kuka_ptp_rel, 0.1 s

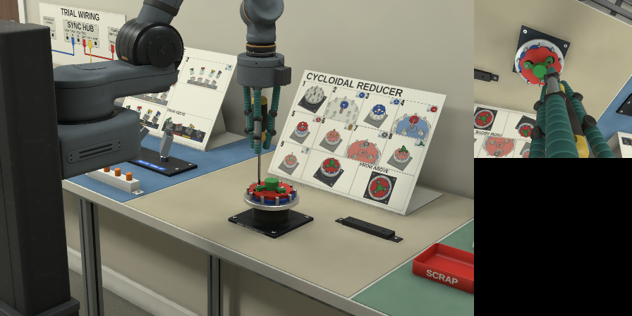R joints 9 5 20 136 -7 28 96, 463 -90 184, 0 0 -100, -89 46 0, 26. Torso joints 892. Base. Camera -650 -1079 655, 69 65 -32, 69 -72 1

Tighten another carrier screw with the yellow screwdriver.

PTP_REL {A1 -1.65, A2 3.07, A3 0.08, A4 -0.40, A5 0.39, A6 0.35, A7 9.71}
GRIP(0.0)
